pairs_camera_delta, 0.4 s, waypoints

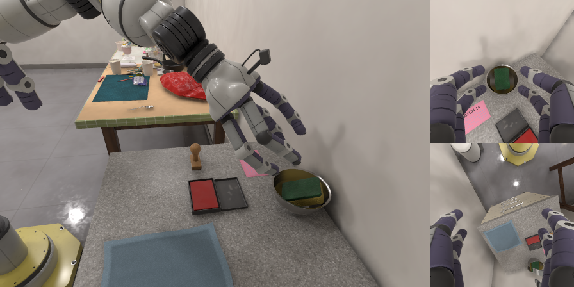R -362 -16 306, -4 82 57, 20 -56 81, 202, tips 30 -117 235, 29 116 235, -29 116 235, -29 -116 235. L 161 6 549, 70 70 14, -37 53 -77, 92, tips 29 59 234, 29 -58 235, -29 -58 235, -29 58 235. Camera 1352, 4 -82 -57

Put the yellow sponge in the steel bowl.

R: position x=+0 y=+0 z=+0 rotation rx=-0.1 ry=-0.1 rz=+0.0 | L: position x=-69 y=-64 z=+2 rotation rx=-0.2 ry=-0.7 rz=+1.1 grip=+18 thumb thumb_x=+0 thumb_y=+9 thumb_z=+0 index index_x=+0 index_y=-10 index_z=+0 middle middle_x=+0 middle_y=-11 middle_z=+0 ring ring_x=+0 ring_y=+10 ring_z=+0
